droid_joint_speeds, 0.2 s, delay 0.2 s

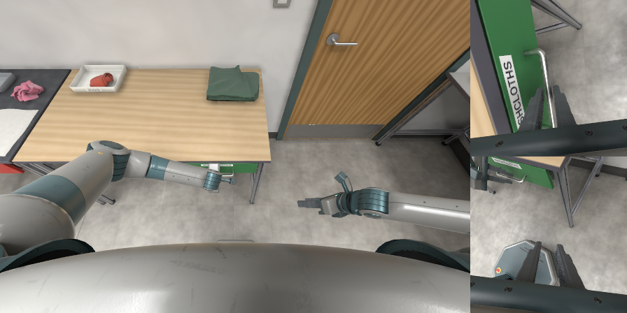R joints 27 72 -84 127 28 -33 57, 342 -276 860, 26 41 -87, 33 -89 -32, 30. L joints 50 20 -114 86 14 -60 17, 529 91 704, 47 0 -88, -88 -1 -47, 20. Torso joints 901. Base. Head 0 60. Camera 121 -2 1609, 50 0 -87, 0 -100 0

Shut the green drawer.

[0.00, 0.00, 0.00, 0.00, 0.00, 0.00, 0.00, 0.76, 0.01, 0.02, 0.00, 0.09, 0.00, -0.07, 0.01, 0.78, 0.000, 0.000, 0.000, 0.00, 0.00, 0.00]
